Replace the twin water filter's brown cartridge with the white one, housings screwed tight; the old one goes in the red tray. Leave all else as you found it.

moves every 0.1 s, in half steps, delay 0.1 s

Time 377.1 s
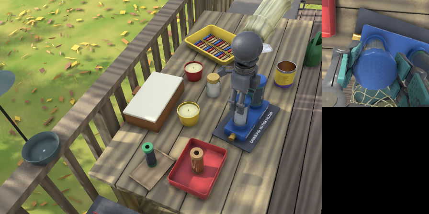C546 R546681420500600500571500571056e629582497

R502502500500614500500e508446456
R500502498500618500500e507444450
R500502498502618500500
R500502498502616500500e506438434
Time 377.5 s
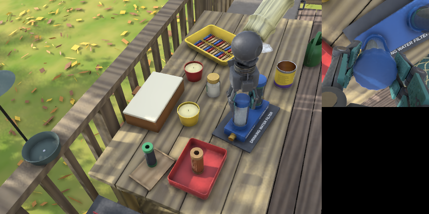C546 R546681420500600499600500494056e631571488

R500502498502616500500
R500502498502616500500e503438420
R500502498502616500500
R500502498502614500500
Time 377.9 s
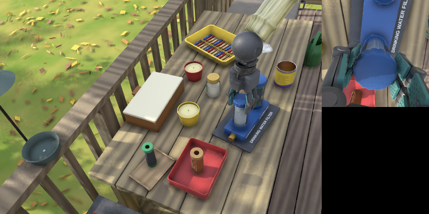C546 R547681420500600499560499420056e632558473

R500502498502614500500e500446400
R500502498502616500500
R500502500502614500500
R500502500502614500500e496464389
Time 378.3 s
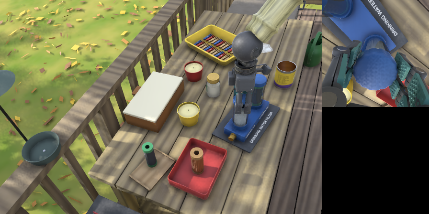C546 R547681420499600499479499402056e633547453

R500502500504614499500
R500502500504614497500e492478383
R500502500504616497500
R500502500504614497500
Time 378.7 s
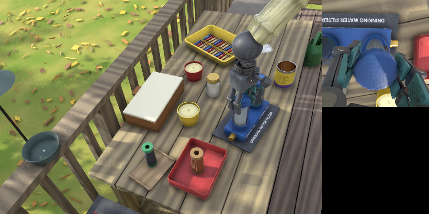C546 R546681420499600498412498452056e632540431

R500502500504614497500e486494383
R500502500504614497500
R500502500504614497500
R500502500504614497500e483516385
